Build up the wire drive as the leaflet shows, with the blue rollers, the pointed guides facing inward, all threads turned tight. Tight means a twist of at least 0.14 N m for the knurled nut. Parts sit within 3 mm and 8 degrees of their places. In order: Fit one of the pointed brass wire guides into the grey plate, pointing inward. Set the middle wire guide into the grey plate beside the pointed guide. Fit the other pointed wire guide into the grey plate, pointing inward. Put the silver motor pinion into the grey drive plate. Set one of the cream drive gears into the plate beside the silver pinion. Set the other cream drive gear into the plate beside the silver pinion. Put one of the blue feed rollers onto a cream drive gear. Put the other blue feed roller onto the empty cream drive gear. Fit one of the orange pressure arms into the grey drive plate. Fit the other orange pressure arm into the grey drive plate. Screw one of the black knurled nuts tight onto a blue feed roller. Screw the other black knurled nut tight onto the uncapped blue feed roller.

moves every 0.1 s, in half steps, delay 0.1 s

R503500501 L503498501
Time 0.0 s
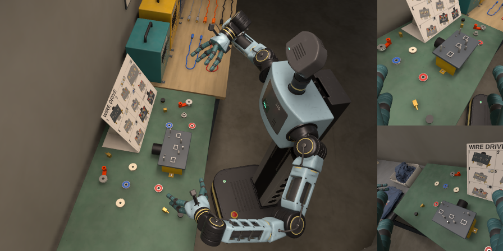C555 R528716483433549444462542582112t519434631i519566631m481566631r481434631e569743567 L515763360466553578589491545112t519566631i519434631m481434631r481566631e604760334

B503502495
B510506482
B519511466
B527516451
B534519440
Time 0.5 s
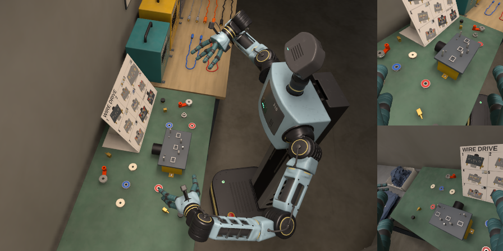C555 R526716487430549449468542585112t519434631i519566631m481566631r481434631e571743567 L505763364471553580592491539112t519566631i519434631m481434631r481566631e594760333

B537520434
B537520433
B534519438
B529516448
L508496503 B521512462
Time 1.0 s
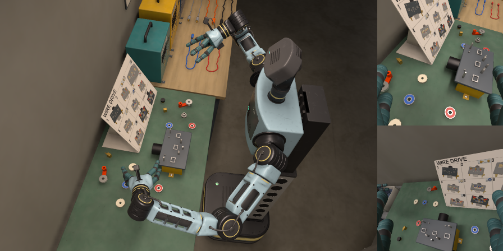C555 R518716497420550467489542590112t519434631i519566631m481566631r481434631e582743565 L469764383491553585598490516112t519566631i519434631m481434631r481566631e550760332

B512507479
hold
hold
hold
hold
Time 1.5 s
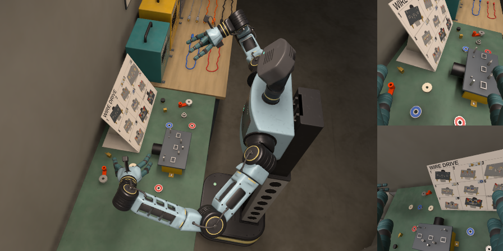C555 R518716500418549471494542590112t519434631i519566631m481566631r481434631e585743564 L463763389495553585599491511112t519566631i519434631m481434631r481566631e537760333

hold
hold
hold
hold
hold
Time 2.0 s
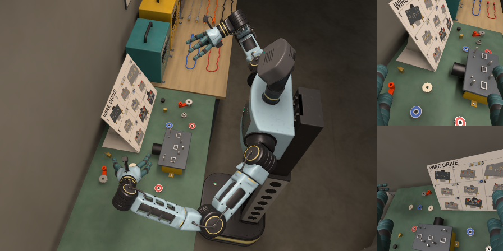C555 R517716500418550471494542590112t519434631i519566631m481566631r481434631e585743564 L462763389496553585599490511112t519566631i519434631m481434631r481566631e536760333

hold
hold
hold
L502496504502498499500
L500492509506494495500
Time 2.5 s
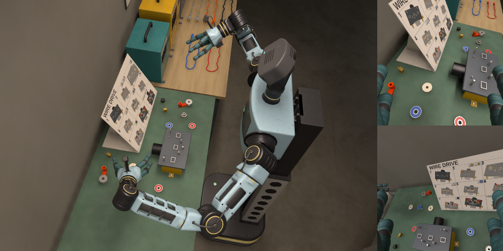C555 R517716500418550471494542590112t519434631i519566631m481566631r481434631e585743564 L462763389496553585599490511112t519566631i519434631m481434631r481566631e536760333

L497486521514488487500
L491478533520482477500e496504506
L486468546531474466500e497508508
L481456555541468455500e497508508
L477444561551464444500e498514510
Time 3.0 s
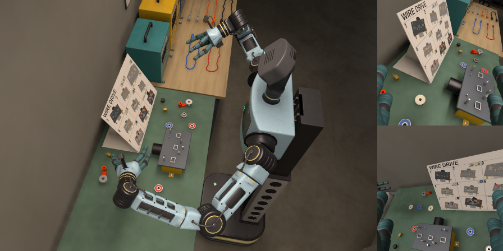C555 R517716500418550471494542590112t519434631i519566631m481566631r481434631e585743564 L460759395492542590595475520112t519566631i519434631m481434631r481566631e536761334

L473434565560460429500e497516512
L470426564570460413500e498520514
L466418560581462399500e499522516
L460416551592468383500e499524518
L453418541601474370500e500526520
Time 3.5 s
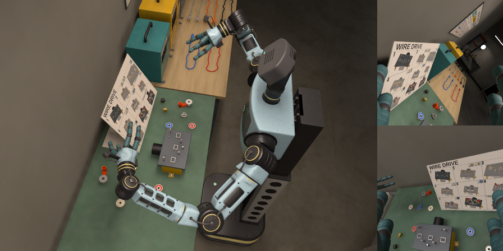C555 R517716500418550471494542590112t519434631i519566631m481566631r481434631e585743564 L453744408480506598558420517112t519566631i519434631m481434631r481566631e535764337

L447424529611482357500e500526520
L440436514619492347500
L435456503628502338500
L429480493637508334500
L426510488645514331500
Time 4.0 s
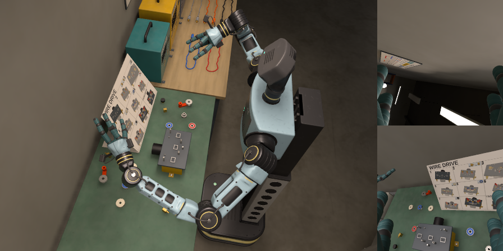C555 R517716500418550471494542590112t519434631i519566631m481566631r481434631e585743564 L439729412450463578454435440112t519566631i519434631m481434631r481566631e535770341

L428542487649518331500
L437572492653520334500
L446602498654516337500e505534531
L461624507654510342500e505532531
L477634513653502349500e503530531
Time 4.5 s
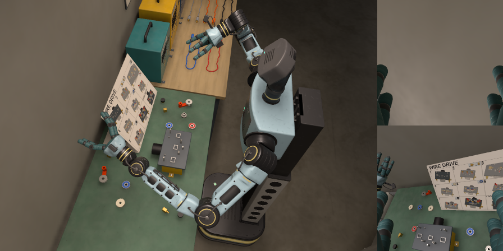C555 R517716500418550471494542590112t519434631i519566631m481566631r481434631e585743564 L426741410419472551445565448112t519566631i519434631m481434631r481566631e536774345

L494638516647492356500e503526531
L508632518639484366500e502524532
L521624521627476374500e499520531
L533614524614470384500e499518531
L541600527600468393500e498516529
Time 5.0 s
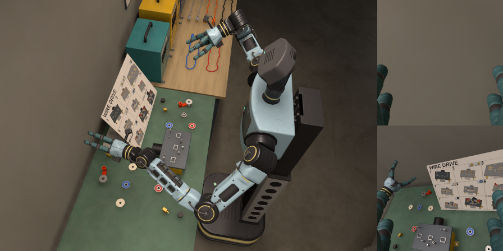C555 R517716500418550471494542590112t519434631i519566631m481566631r481434631e585743564 L425769413409517537532586540112t519566631i519434631m481434631r481566631e537780351

L547588527586468404500e497514528
L550574528571470415500e498512525
L549560526557472428500e499510522
L543546522545476440500e498506519
L537534518534482454500e498504514
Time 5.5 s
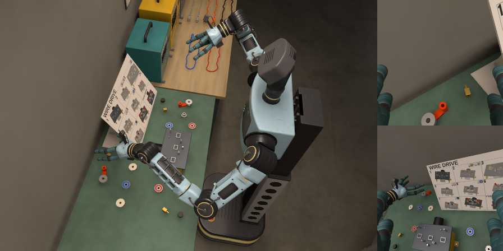C555 R517716500418550471494542590112t519434631i519566631m481566631r481434631e585743564 L435787419424553538553516583112t519566631i519434631m481434631r481566631e537783357

L527522512521488469500e498502510
L516510506512494483500
hold
hold
hold
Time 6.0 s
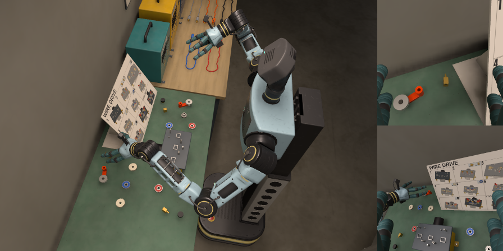C555 R517716500418549471494542590112t519434631i519566631m481566631r481434631e585743564 L438790421430559540550500587112t519566631i519434631m481434631r481566631e537784358

hold
hold
L504498498
hold
L503498497
L503498497
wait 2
L502478499t500493500i500507500m500507500r500493500
L502456499t500488500i500512500m500512500r500488500
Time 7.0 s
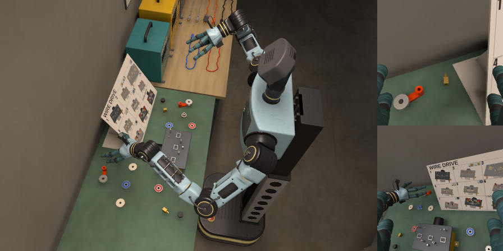C555 R517716500418550471494542590112t519434631i519566631m481566631r481434631e585743564 L439790421430559540550500587112t519564631i519435631m481435631r481565631e537784358

L499430503500498500500t500488500i500512500m500512500r500488500
L494422507t500489500i500511500m500511500r500489500
L488432512t500489500i500511500m500511500r500489500
L481458517t500489500i500511500m500511500r500489500
L475506522t500489500i500511500m500511500r500489500
